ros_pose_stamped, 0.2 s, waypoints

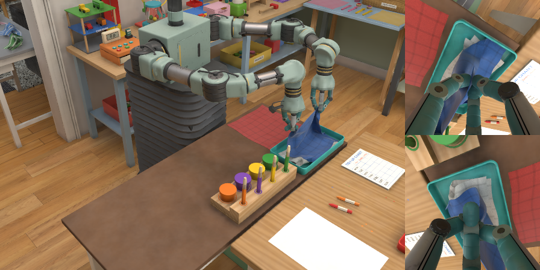R 612 -15 134, 12 -1 -99, -55 83 -8, 16, tips 0 4 140, -16 0 132, 23 -15 127. L 632 176 144, 11 -12 -99, 60 80 -3, 0, tips 0 7 147, 8 -5 149, -6 -1 148. Base. Camera 1139 -1188 1009, -52 62 -59, 77 63 -1
right_pose: {position: {x: 0.6116, y: -0.0149, z: 0.1345}, orientation: {x: -0.291, y: 0.955, z: -0.025, w: 0.058}}
right_gripper: {position: 0.0156}
right_thumb: {thumb_x: 0.0000, thumb_y: 0.0041, thumb_z: 0.1399}
right_index: {index_x: -0.0157, index_y: 0.0001, index_z: 0.1316}
right_middle: {middle_x: 0.0231, middle_y: -0.0151, middle_z: 0.1268}
left_pose: {position: {x: 0.6324, y: 0.1758, z: 0.1444}, orientation: {x: 0.315, y: 0.946, z: -0.038, w: 0.073}}
left_gripper: {position: 0.0000}
left_thumb: {thumb_x: 0.0000, thumb_y: 0.0070, thumb_z: 0.1475}
left_index: {index_x: 0.0078, index_y: -0.0049, index_z: 0.1489}
left_middle: {middle_x: -0.0064, middle_y: -0.0013, middle_z: 0.1484}
base: {forward: 0.0000, left: 0.0000, turn_left: 0.000}

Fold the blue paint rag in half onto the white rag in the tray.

right_pose: {position: {x: 0.6228, y: -0.0202, z: 0.1508}, orientation: {x: -0.291, y: 0.954, z: -0.028, w: 0.066}}
right_gripper: {position: 0.0166}
right_thumb: {thumb_x: 0.0000, thumb_y: 0.0104, thumb_z: 0.1356}
right_index: {index_x: -0.0124, index_y: -0.0073, index_z: 0.1323}
right_middle: {middle_x: 0.0207, middle_y: -0.0120, middle_z: 0.1304}
left_pose: {position: {x: 0.6433, y: 0.1719, z: 0.1596}, orientation: {x: 0.315, y: 0.945, z: -0.036, w: 0.082}}
left_gripper: {position: 0.0135}
left_thumb: {thumb_x: 0.0000, thumb_y: -0.0093, thumb_z: 0.1386}
left_index: {index_x: -0.0156, index_y: 0.0084, index_z: 0.1339}
left_middle: {middle_x: 0.0154, middle_y: 0.0087, middle_z: 0.1337}
